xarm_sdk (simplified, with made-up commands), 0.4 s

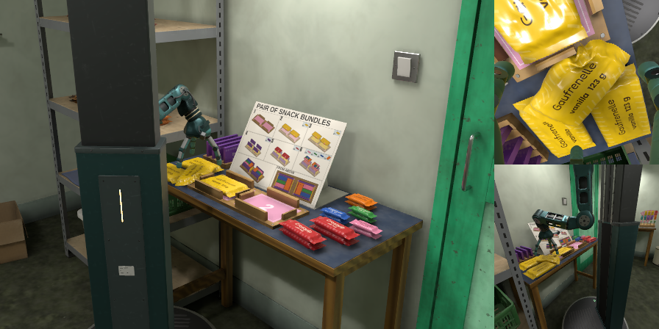R 289 -161 82, 3 4 -100, 20 98 5, 148, tips 0 -85 152, 73 42 153, -73 42 153. Base. Camera -1532 -385 730, 94 2 -34, 2 -100 1
arm.set_servo_cartesian([288.6, -161.2, 81.9, 177.4, 1.0, 168.6])
arm.set_gripper_position(850)
arm.move_thumb(0.0, -84.6, 152.3)
arm.move_index(72.6, 41.9, 152.5)
arm.move_middle(-73.2, 42.3, 152.5)
base.move(0.0, 0.0, 0.0)

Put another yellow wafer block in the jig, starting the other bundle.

arm.set_servo_cartesian([307.5, -141.8, 81.5, 176.1, 1.5, 168.6])
arm.move_thumb(0.0, -84.5, 152.4)
arm.move_index(72.6, 41.8, 152.6)
arm.move_middle(-73.4, 41.7, 152.6)
base.move(0.3, 0.0, 0.0)
